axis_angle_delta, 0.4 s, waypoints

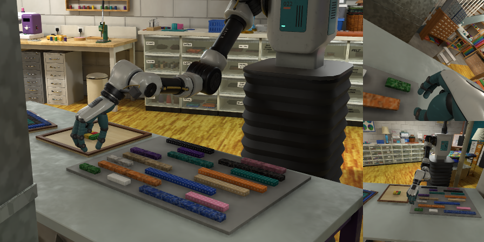R 628 -378 900, 4 -7 -100, 88 -48 7, 26, tips 15 26 125, 24 67 126, 7 67 125, -10 40 66, -21 39 60. Base. Camera 1543 470 1316, -82 -50 -27, -52 86 0

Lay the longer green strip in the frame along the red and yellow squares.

position: 4.6 3.4 -1.1; rotation: 0.15 0.09 0.98 18.0; gripper: 2.6; thumb: 0.0 0.0 0.0; index: 0.0 0.0 0.0; middle: 0.0 0.0 0.0; ring: 0.0 0.0 0.0; little: 0.0 0.0 0.0
base: 0.0 0.0 0.0
